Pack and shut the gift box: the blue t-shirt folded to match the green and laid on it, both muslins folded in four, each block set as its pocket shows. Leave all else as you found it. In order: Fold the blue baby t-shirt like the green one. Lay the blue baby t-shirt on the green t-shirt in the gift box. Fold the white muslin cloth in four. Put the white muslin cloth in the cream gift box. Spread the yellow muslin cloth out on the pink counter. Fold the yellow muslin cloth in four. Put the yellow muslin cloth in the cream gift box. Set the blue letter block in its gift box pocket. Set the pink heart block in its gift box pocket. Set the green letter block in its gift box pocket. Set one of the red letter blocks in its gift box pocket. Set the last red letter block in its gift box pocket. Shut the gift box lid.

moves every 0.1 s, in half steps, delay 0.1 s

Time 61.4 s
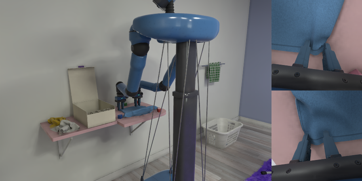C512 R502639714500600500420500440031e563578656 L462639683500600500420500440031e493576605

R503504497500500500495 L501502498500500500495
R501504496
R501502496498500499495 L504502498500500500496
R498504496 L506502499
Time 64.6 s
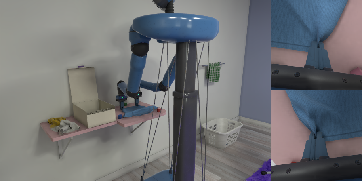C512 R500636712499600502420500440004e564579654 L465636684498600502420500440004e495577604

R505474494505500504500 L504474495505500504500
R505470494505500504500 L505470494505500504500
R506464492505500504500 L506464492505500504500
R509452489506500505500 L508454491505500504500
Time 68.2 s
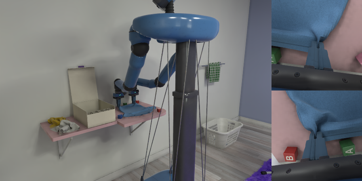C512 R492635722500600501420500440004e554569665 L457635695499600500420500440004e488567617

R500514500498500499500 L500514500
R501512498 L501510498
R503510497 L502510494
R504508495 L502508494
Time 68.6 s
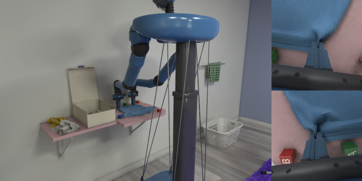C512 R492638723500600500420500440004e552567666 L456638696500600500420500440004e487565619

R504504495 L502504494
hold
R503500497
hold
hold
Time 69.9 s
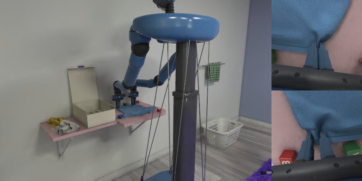C512 R492639723500600500420500440018e552567667 L455639695500600500420500440018e487565619

R512502502 L496500489
R512502502500500500506 L496502489500500500506
R512502502 L495502488
R512502502500500500506 L495500488500500500506
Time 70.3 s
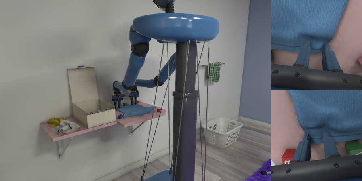C512 R494639725500600500420500440030e553568667 L454639694500600500420500440030e486565618

R512502502 L496502489
R510502500501500498506 L498502490500500500507
R508502499
hold
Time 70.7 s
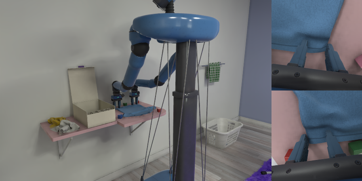C512 R495639725500600500420500440042e554568667 L453639693500600500420500439042e486566618

hold
R505502497
hold
R505500497 L502500491
R505492494 L504492493
R505482494500500500500 L505482494
R504470493 L507468495
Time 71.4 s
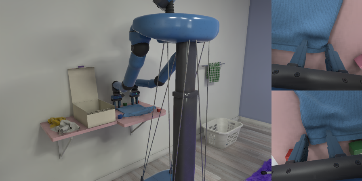C512 R495638725500600500420500440042e554569666 L453638693500600500420500439042e486567617

R502460491 L507460495
R501462493 L505460494
R501470493 L505468494
R502482494 L504484495
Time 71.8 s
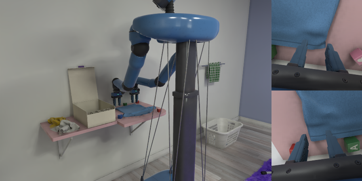C512 R495630724500600500420500440042e555569666 L453630692500600500420500439042e487568616

L503496497
hold
hold
hold
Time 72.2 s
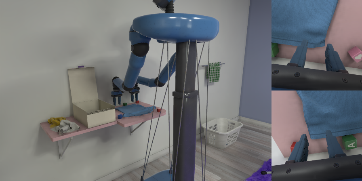C512 R495629724500600500420500440042e555569666 L453629692500600500420500439042e487568616

hold
hold
R503498497 L501498496
hold
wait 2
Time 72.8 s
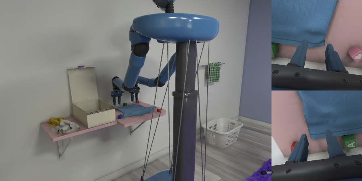C512 R495629724500600500420500440042e555569666 L453629692500600500420500439042e487568616

R512500482 L517500483
R524500465 L531498468
R532500451 L541498459
R536498444 L546498453
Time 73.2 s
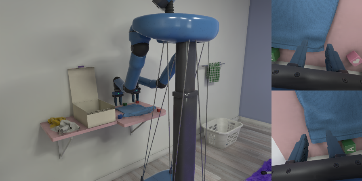C512 R499629718500600500420500440042e559574660 L458629687500600500420500440042e490573610

R539498436 L552500447
R543500432 L556500445
R545502429 L558500442
R547500427 L562500437
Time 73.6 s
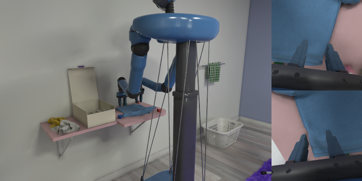C512 R508628704500600500420500440042e570582649 L470628676500600500420500439042e498581597

R548500426 L563500435
R546500424 L562500437
R547500427 L561500439
R544500430 L558500442
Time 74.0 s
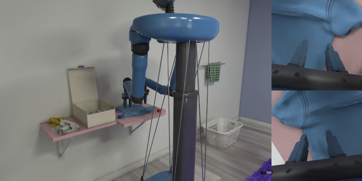C512 R518628688500600500420500440042e582587637 L483628662500600500420500439042e504586583

R540500435 L554500443
R537502439 L550502448
R535502448 L544502456
R528500456 L536500462
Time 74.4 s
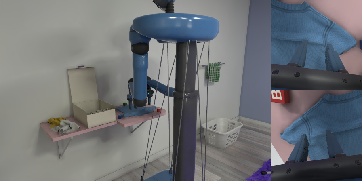C512 R526628675500600500420500440042e592589629 L494628651500600500420500439042e508589571

R522500467 L528500472
R515504476 L521504478
R510510485 L513510485
R506518489 L508516491
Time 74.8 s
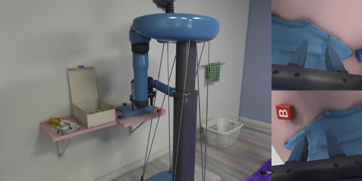C512 R529628670500600500420500440042e597589626 L498628646500600500420500439042e509589566

R506526492 L506526492
R505532494 L505532494
R504532495 L504532495
R503530497 L504530495
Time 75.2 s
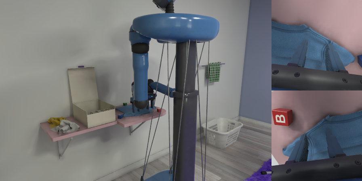C512 R530634669500600500420500440042e599589624 L499634645500600499420500439042e509589564

R503524497 L503524497
R501520496 L501520498
R500514497 L501514498
R501510498 L503510497
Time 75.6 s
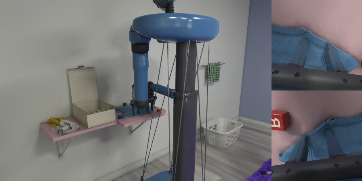C512 R530638669500600500420500440042e600589624 L499638645500600500420500439042e509589563

R501506498 L503506497
hold
R503502497
R504502495 L504502495
R506502492 L506502492
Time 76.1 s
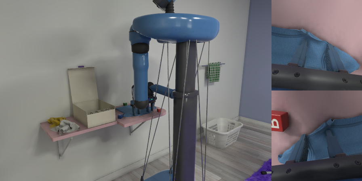C512 R530639669500600500420500440042e600589624 L499639645500600500420500439042e509589563

R506502489 L508502491
R509502486 L510502488
R511502486 L511502486
R511502486 L511502486
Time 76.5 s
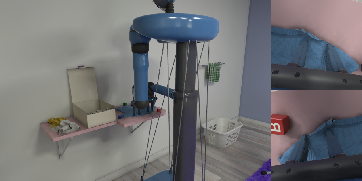C512 R532639667500600500420500440042e602589623 L501639643500600500420500439042e510589561

R510502485 L511502486
R510502485 L511502486
R511502486 L511502486
R511502486 L511502486
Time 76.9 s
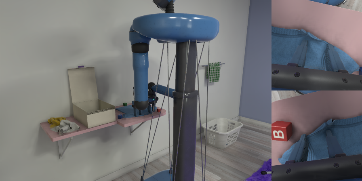C512 R534639664500600500420500440042e605588621 L503639640500600500420500439042e510589558

R509502486 L510502488
R507502488 L509502489
R506502492 L508502491
R505502494
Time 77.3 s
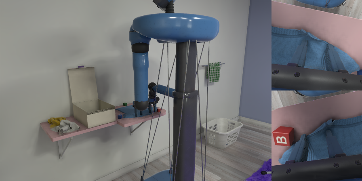C512 R535639662500600500420500440042e607588620 L504639638500600500420500439042e510589556

hold
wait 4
R500504497
L504504498
hold
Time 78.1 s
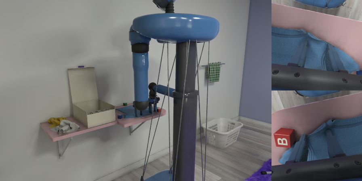C512 R535639662500600500420500440042e607588620 L505639638500600500420500439042e510589556

hold
L501502498
R501500498 L501500498
R501490498502500501500 L502492501502500501500
R501478498505500504500 L502482501503500503500
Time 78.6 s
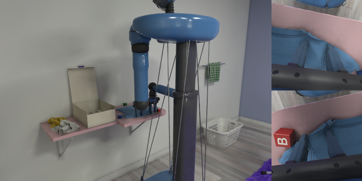C512 R535638662500600500420500440042e607588620 L505638638500600500420500439042e510589556

R503468497506500505500 L500474503503500503500
R503464497506500505500 L500470503503500503500
R504470498505500504500 L499472504
R503476500503500503497 L499476507502500501497
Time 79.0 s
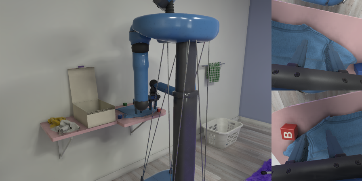C512 R536631662496600504420500440042e609588619 L504632639498600502420500439042e510589557

R506486502503496500500 L496480515
R509492505501490498500 L493484525
R516496508500484500500 L488486540500500500495
R521496515500480500497 L487486551
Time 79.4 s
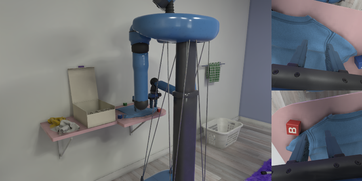C512 R538628663496600505425500434039e610588618 L502628645498600503420500440037e509589563

R526496519501474498500 L485486563500500500497
R529498518503470497500 L483488569500500500495
R529500518501470498500 L483490571
R529498518500470497496 L485492573
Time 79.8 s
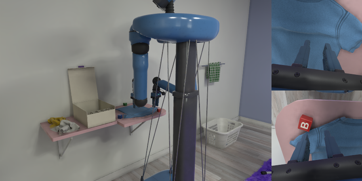C512 R543627668496600505440501420036e610587615 L498625660498600502420500439032e508587579

R527498517500474497500 L489494571502500501500
R523500516501478498500 L494496565
R517502511501482498500 L499500561
R512502505501488498500 L505502561500500500497
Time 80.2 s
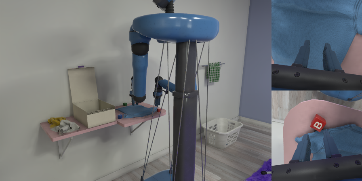C512 R548626672496600504455502411032e609587614 L496624675498600502420500439032e507583593

L509504562
R504502498501498498497 L513506563498500499500
L518506564
L519506562500502497500
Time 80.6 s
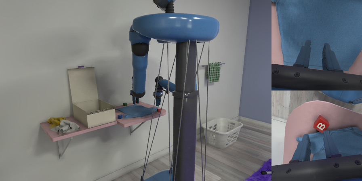C512 R549626672497600504458503409032e610587613 L499625690499600501420499439029e507577607

L517508558500502497500
L517506552498500499500
L515504541498500499500
L512502530498500499500
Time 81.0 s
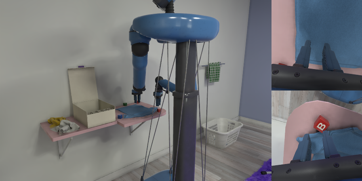C512 R549626672497600505458503409029e610587613 L502627702500600499420499440029e507568620

L506502515
L503500503
hold
hold
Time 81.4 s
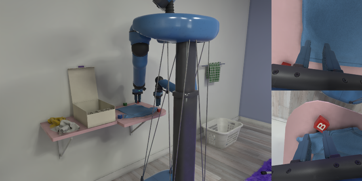C512 R549626672497600504458503409029e610587613 L503627705501600498420499440029e508566622

hold
hold
B502499500
B508498500
B516496501
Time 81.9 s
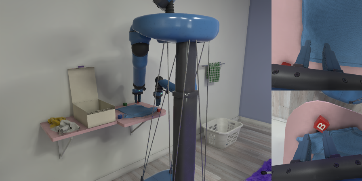C512 R549626673497600505458503409029e609587615 L503627705501600499420500440029e507566624

R499504502 B523494501
B527492501
B528492501
B525493501
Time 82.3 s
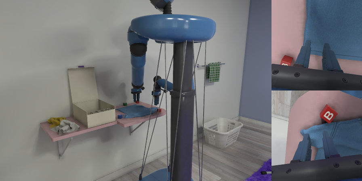C512 R544626683497600504458503409029e605587626 L498627715501600498420500440029e503566634

B519495501
B510497501
hold
hold
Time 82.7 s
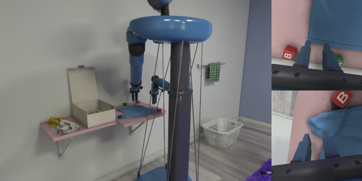C512 R542626689497600505458503409029e601588633 L496627721500600499420499439029e500564641

hold
L496504505
hold
hold
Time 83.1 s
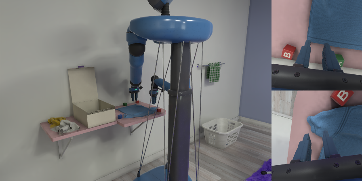C512 R541627690497600504458503409029e600588633 L495628722501600498420500439029e500564642

hold
hold
hold
hold
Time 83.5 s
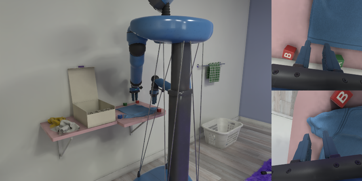C512 R542627689497600505458503409029e601588633 L495627721500600499420499439029e500564641

R504506498 L504506501
R508512496498498499500 L509510502
R511518496497498497500 L512514502502500501500
R510522498497498497500 L512518505
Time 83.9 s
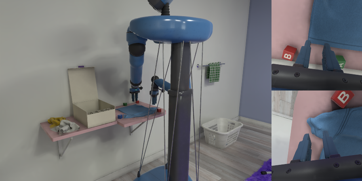C512 R542628689498600504459502409029e601587632 L496629722500600498420499439029e500563642

R508524499496498499500 L511520506
R508524499496498499500 L511520506503500500500
R507520498497498497500 L509520502
R505518497 L506516499
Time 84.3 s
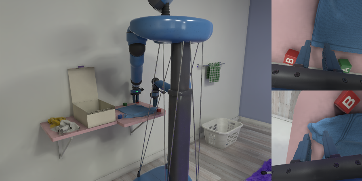C512 R544634689499600500460500408029e601587632 L498634724500600500420500439029e501561644

R504516498 L504514498
R503516500 L503514497
R501514498 L501512498
R500514497 L501510498
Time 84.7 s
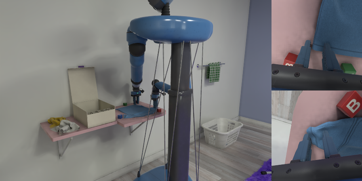C512 R545637689500600500461500408029e601587631 L499637724500600500420500439029e501560645

R500510497 L500508497
R501506498 L501506496
hold
L501500496
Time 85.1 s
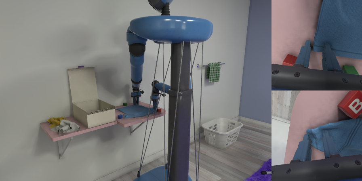C512 R545639689500600500461500408029e601587631 L499639724500600500420500439029e501559646

R501502498500498500496 L501500496500500500496
hold
L499500494
hold
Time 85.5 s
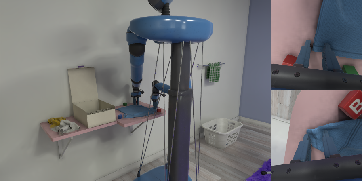C512 R545639689500600500461500408029e601587631 L499639724500600500420500439029e501559646

hold
hold
R501502498500500500496 L501500498500500500496
R500502497 L500500497
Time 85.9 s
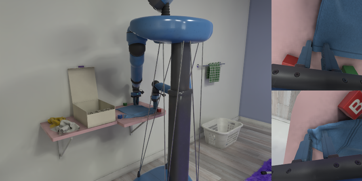C512 R545639689500600500461500408021e601587631 L499639724500600500420500439021e501559646

R499502494500500500495 L499500494500500500495
R499502494 L498500493
R499502494500500500496 L498500493500500500496
R498502493 L496500492
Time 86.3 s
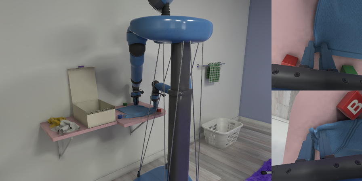C512 R544639688500600500461500408012e602587631 L498639724500600500420500439013e501560645

R498502493500500500497 L495500493500500500497
R498502493 L495500493
R499502494500500500497 L497500495500500500497
R499502494 L497500495
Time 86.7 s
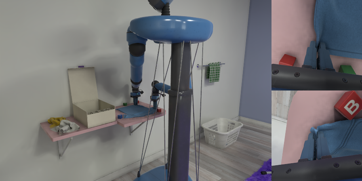C512 R544639687499600500461500408004e602587631 L497639723500600499420500439005e500561645

R499502494500500500503 L497500495
hold
hold
R501502496500500500497 L501500496500500500497
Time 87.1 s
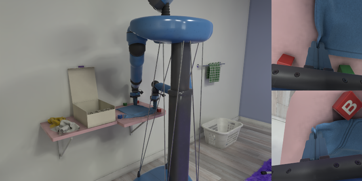C512 R543639687499600500461500408005e602587631 L497639723500600499420500439005e500561644

hold
hold
R501502498500500500504
R501502498500500500504
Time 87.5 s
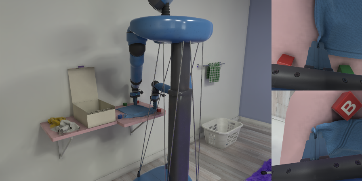C512 R543639686499600500461500408003e603587631 L497639723500600499420500439004e500561644

L501500496502500501504
hold
hold
L500500497
